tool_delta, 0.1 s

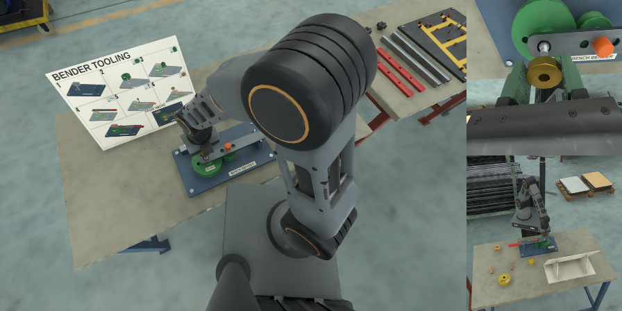R -95 604 287, 0 100 0, 85 0 52, 41. Base. Head 3 66. Camera 1591, 0 91 41, 100 0 0

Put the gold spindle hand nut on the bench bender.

R500500506500500500490 B500500500
